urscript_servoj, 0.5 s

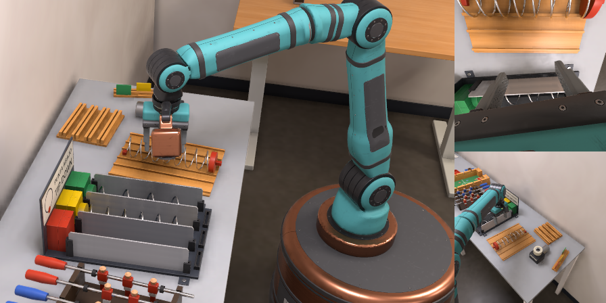R joints -44 10 91 -2 80 -66, 567 474 935, 1 -4 -100, -94 -34 0, 77. Base. Camera 51 1907 2013, 20 -79 -58, -95 -30 9
servoj([-0.7639, 0.1746, 1.5807, -0.0354, 1.4030, -1.1528])
rq_move(77)
set_base([0.000, 0.000, 0.0000])

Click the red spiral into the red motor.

servoj([-0.6642, 0.0415, 1.7703, -0.0256, 1.3405, -1.2019])
set_base([0.000, 0.000, -0.0001])
